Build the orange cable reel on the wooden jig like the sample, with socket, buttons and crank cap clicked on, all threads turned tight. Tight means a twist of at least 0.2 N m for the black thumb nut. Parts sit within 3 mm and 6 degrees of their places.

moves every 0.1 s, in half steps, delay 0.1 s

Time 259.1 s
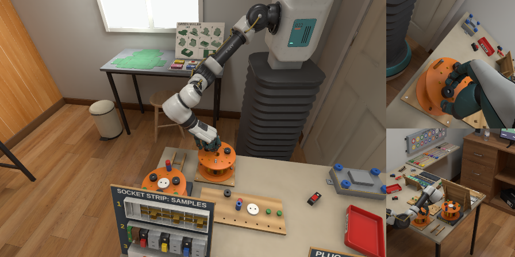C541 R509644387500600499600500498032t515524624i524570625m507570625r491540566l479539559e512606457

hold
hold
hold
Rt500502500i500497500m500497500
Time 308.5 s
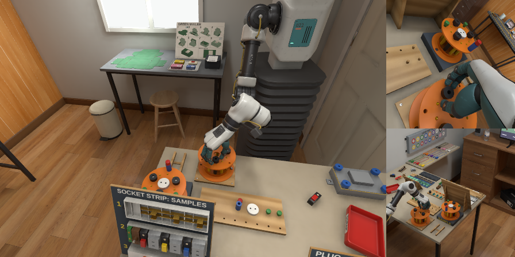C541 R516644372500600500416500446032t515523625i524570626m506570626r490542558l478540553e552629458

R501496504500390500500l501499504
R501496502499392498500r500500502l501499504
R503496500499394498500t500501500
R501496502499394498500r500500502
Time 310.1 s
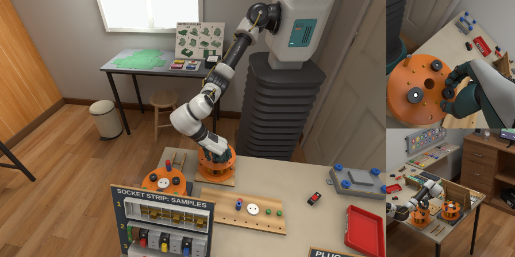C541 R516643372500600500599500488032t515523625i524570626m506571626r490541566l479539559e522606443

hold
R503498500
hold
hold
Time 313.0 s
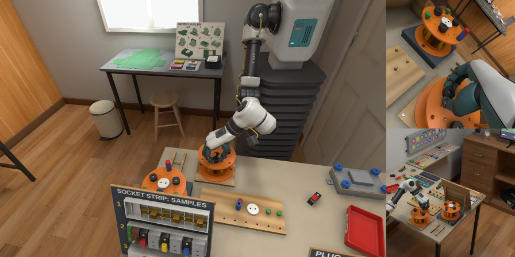C541 R517644371501600500401501513019t514530624i524563625m506565625r489543556l478542551e561621440

Rt501510497i499495498m500495498
R502496503500502500500i499495499m500494498
Rt502510498
Rt502511497
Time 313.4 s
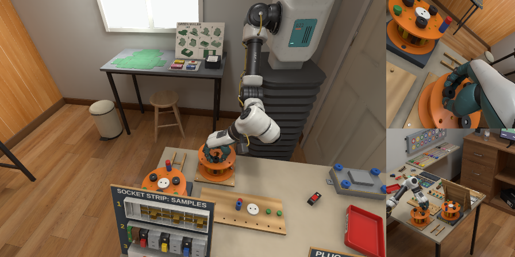C541 R516644371500600500404500529020t514530624i524563625m506566625r489543556l478542551e561619438

R501496502500498500500t501507498i499496499m500496499
R501496502500496500500t500502500i500499500m500499500
R501496502500480500500t500498500i500502500m500501500
R503496500499440498500t500497500i500504500m500504500
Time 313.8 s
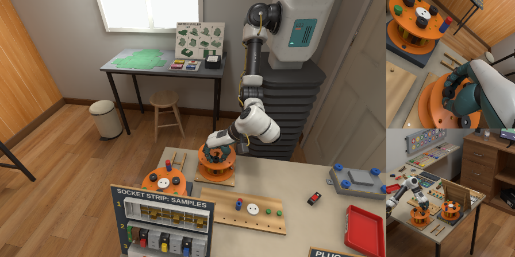C541 R516644371500600501404500526021t514529624i524564625m506566626r489543556l478542551e561620439

R502496503499406498500t500496500i500504500m500504500
R502496506498392501500
R502496503498390501500i500503500r500498504l501498503
R501496502500388500500t500498500r500499503l500499503
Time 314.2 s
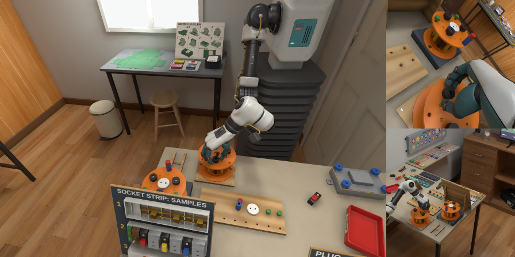C541 R517644372500600500408500460029t514525624i524568625m506570626r489543556l478542551e555628455

R501496502499390498500t501498500r501498506l500499504
R501496502499392498500r500500504
R501496502499394498500r500500504
R501496502499394498500r500500502l501498503
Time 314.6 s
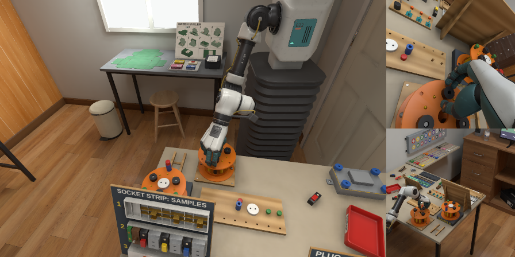C541 R516644372499600501465501406032t515523624i524570625m506570626r490541562l478540556e534626468

R501496502499394498500r500500502l501498503
R501496502500396497500r500500502l501499503
R500496500500398497500
R500496500500398497500r500499501
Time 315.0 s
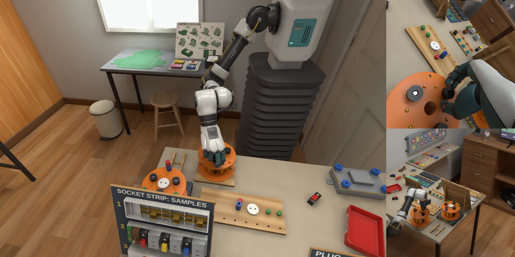C541 R516644372499600501541501409032t515523624i524570625m506570626r490541565l479539559e517615468

R500494500499400498500
R500494500499396498500
R500496500500392500500
R503494500502416499500
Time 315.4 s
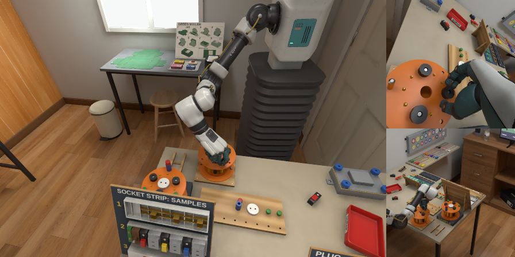C541 R516644372499600500592500461032t515523624i524570625m506570626r490540566l479539559e520608449

R504494502502460499500
hold
hold
hold
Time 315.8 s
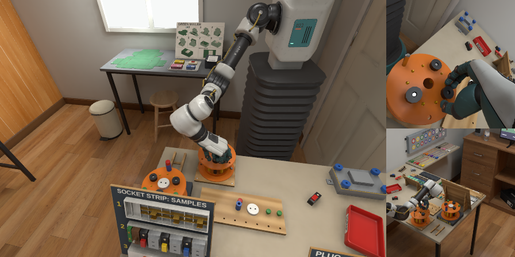C541 R516644372500600500599500488032t515523624i524570625m506570626r490540566l479539559e522606443

hold
Rt500504501i500495500m500494500
hold
R501496502t500505500i500495500m500494500
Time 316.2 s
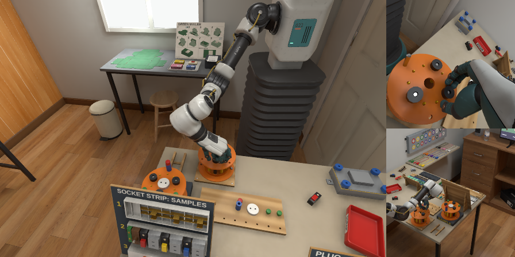C541 R516644372500600500599500488027t515525625i524567625m506567626r490540566l479539559e523606443

Rt500502500i500499500m500499500
Rt500506498i499498499m500497498
Rt501511497i499495498m500494497r500500497l500500498
R500498503500510500500l501500497
R500498503498550501500t501511497i499494499m500494498r500500497
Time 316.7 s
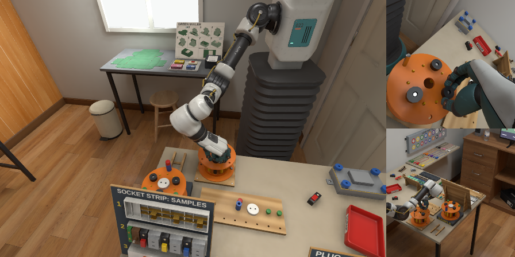C541 R516644372500600500599500487021t515530624i524565625m506565625r490540564l479539558e522606444

R502496503498590501500r500500497l501501497
R504496505500604500500t501512496i499493498m499493497r500500497
R504498505500606500500t502514496i499492498m499491497r500500497l500500498
R504498502500604500500t503515495r500501497l500500498
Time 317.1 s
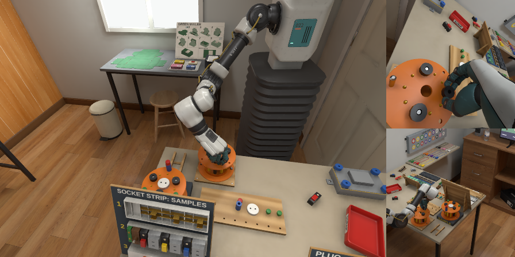C541 R516644372500600501573501431019t514531624i524565625m506565625r490540561l479540555e516612464

R506498501498602501500t503514496l500500498
R506498501498602501500r500501498l500501498
R506498501498602501500r500501498
R504498502500604500500
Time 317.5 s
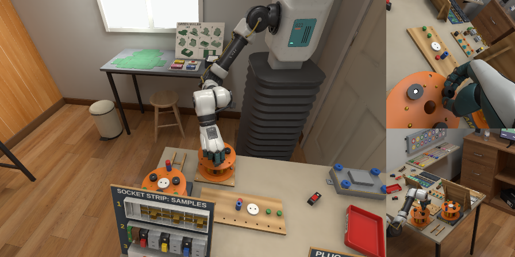C541 R516644372500600500506500400019t515530624i524564625m506564625r490541558l479540552e526622471

R503498500501606502500
R504498499501608502500i498492497r499501499l500501499
R504498499501610502500
R503498500503612500500
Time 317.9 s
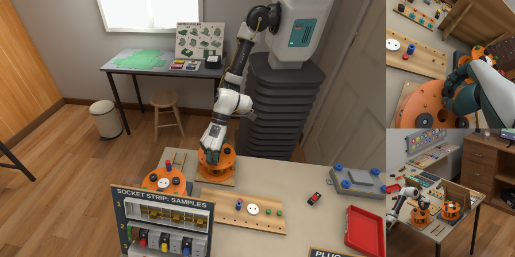C541 R516644372501600499435500424019t515530624i524564625m506564625r490542556l478541551e549629461

R503498500504614502500
R503498500502614503500
R503498500501614502500
R503498500501592502500
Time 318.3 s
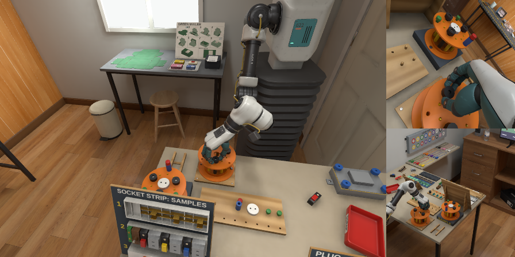C541 R516644372500600500400500498019t515530624i524564625m506564625r490542556l478541551e561623443

R503496500501548502500
hold
hold
R502496503500496500500t501512496i499494498m500494497
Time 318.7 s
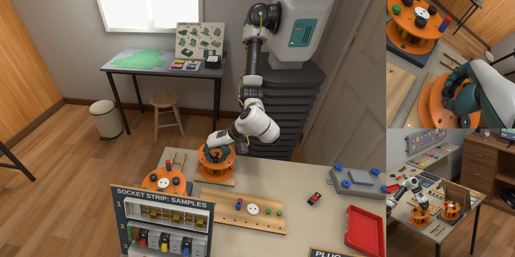C541 R516644372500600500404500529019t515530624i524564625m506564625r490542556l478541551e561620438

R503496500500486500500t500505499i500498499m500498499
R503496500499448498500t500499500i500501500m500501500
R502496503499410498500t500497500i500503500m500503500
R502496506500392500500t500496500i500504500m500504500
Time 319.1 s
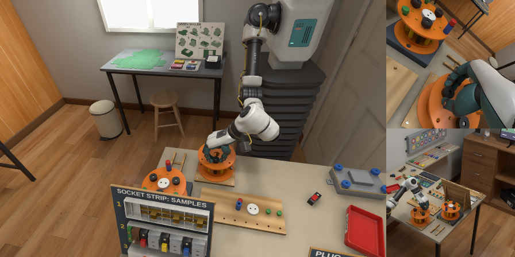C541 R516644372501600500400501504022t515528624i524566625m505565625r490542556l478541551e560624446

R502496503500390500500
R501496502498388501500
R501496502498388501500t500498500m500502500r500498503l501498502
R502496503499392498500r500498506l501498505
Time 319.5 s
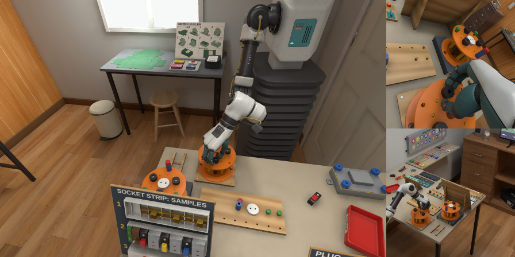C541 R516644372500600500429500430029t515525624i524569625m505569625r490542556l478541551e547629462

R501496502499394498500i500501500m501501500r500500505l500499504
R501496502499392498500r500500503l500500503
R501496502500394497500i500501501r500500502
R500496503500398497500r500500502l501500502
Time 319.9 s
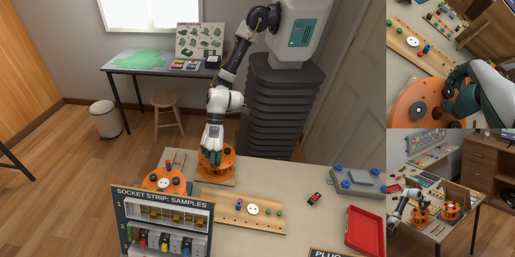C541 R517644372499600500501500400031t515524624i524570625m506570625r490541562l478539556e523620471

R498496501499400498500r500500502
R498496501499398498500r500500502l500500502
R500496500500400497500r500500502l500500502
R500494500502396499500
